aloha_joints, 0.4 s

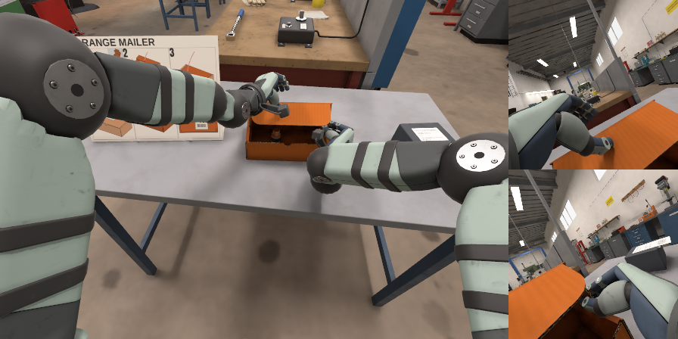R joints 113 9 46 90 63 65 92, 686 -130 105, 92 36 -13, 38 -92 13, 0, tips 12 28 105, 19 40 105, 4 40 104, -10 39 102. L joints 142 -3 16 92 -8 25 14, 671 2 185, 49 -51 -70, -83 -3 -56, 42, tips 13 -12 105, 18 -67 105, 3 -67 105, -10 -68 102. Torso joints 563. Base. Camera 134 10 495, 67 9 -73, 12 -99 0
[2.485, -0.053, 0.271, 1.603, -0.142, 0.432, 0.252, 0.52, 0.013, -0.012, 0.105, 0.018, -0.067, 0.105, 0.003, -0.067, 0.105, -0.010, -0.068, 0.102, 1.974, 0.153, 0.798, 1.567, 1.093, 1.132, 1.599, 0.00, 0.012, 0.028, 0.105, 0.019, 0.040, 0.105, 0.004, 0.040, 0.104, -0.010, 0.039, 0.102, 0.563, 0.000, 0.000, 0.000]

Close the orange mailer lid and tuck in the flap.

[2.472, -0.075, 0.269, 1.575, -0.150, 0.403, 0.231, 0.54, 0.013, -0.011, 0.105, 0.018, -0.067, 0.105, 0.003, -0.067, 0.105, -0.010, -0.068, 0.102, 1.976, 0.153, 0.794, 1.568, 1.088, 1.133, 1.596, 0.00, 0.012, 0.040, 0.101, 0.017, 0.034, 0.102, 0.004, 0.039, 0.104, -0.010, 0.038, 0.102, 0.562, 0.000, 0.000, 0.000]
